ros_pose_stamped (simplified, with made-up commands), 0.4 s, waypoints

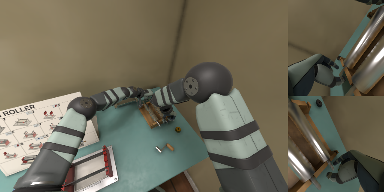R 479 -148 905, -27 15 -95, 44 -86 -26, 14, tips 13 21 104, 12 59 106, 5 37 63, -8 34 55. L 669 -54 906, 27 -15 -95, -44 86 -26, 15, tips 13 -21 105, 13 -59 105, 5 -36 63, -8 -34 56. Base. Camera 136 -1 1480, 70 -1 -72, -2 -100 0
right_pose: {position: {x: 0.4788, y: -0.1480, z: 0.9048}, orientation: {x: -0.957, y: -0.244, z: 0.116, w: 0.107}}
right_gripper: {position: 0.0144}
right_thumb: {thumb_x: 0.0126, thumb_y: 0.0206, thumb_z: 0.1044}
right_index: {index_x: 0.0124, index_y: 0.0587, index_z: 0.1055}
right_middle: {middle_x: 0.0050, middle_y: 0.0366, middle_z: 0.0625}
right_ring: {ring_x: -0.0082, ring_y: 0.0339, ring_z: 0.0552}
left_pose: {position: {x: 0.6690, y: -0.0539, z: 0.9057}, orientation: {x: -0.240, y: 0.958, z: -0.107, w: 0.115}}
left_gripper: {position: 0.0145}
left_thumb: {thumb_x: 0.0129, thumb_y: -0.0207, thumb_z: 0.1047}
left_index: {index_x: 0.0127, index_y: -0.0593, index_z: 0.1053}
left_middle: {middle_x: 0.0053, middle_y: -0.0364, middle_z: 0.0625}
left_ring: {ring_x: -0.0084, ring_y: -0.0338, ring_z: 0.0559}
base: {forward: 0.0000, left: 0.0000, turn_left: 0.000}

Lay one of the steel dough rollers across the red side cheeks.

right_pose: {position: {x: 0.4795, y: -0.1476, z: 0.8909}, orientation: {x: -0.957, y: -0.244, z: 0.118, w: 0.108}}
right_gripper: {position: 0.0052}
right_thumb: {thumb_x: 0.0126, thumb_y: 0.0267, thumb_z: 0.1044}
right_index: {index_x: 0.0132, index_y: 0.0498, index_z: 0.1056}
right_middle: {middle_x: 0.0050, middle_y: 0.0366, middle_z: 0.0629}
right_ring: {ring_x: -0.0082, ring_y: 0.0332, ring_z: 0.0552}
left_pose: {position: {x: 0.6699, y: -0.0536, z: 0.8918}, orientation: {x: -0.240, y: 0.958, z: -0.107, w: 0.116}}
left_gripper: {position: 0.0050}
left_thumb: {thumb_x: 0.0125, thumb_y: -0.0278, thumb_z: 0.1047}
left_index: {index_x: 0.0127, index_y: -0.0518, index_z: 0.1054}
left_middle: {middle_x: 0.0053, middle_y: -0.0364, middle_z: 0.0626}
left_ring: {ring_x: -0.0084, ring_y: -0.0346, ring_z: 0.0554}
base: {forward: 0.0001, left: 0.0000, turn_left: 0.000}
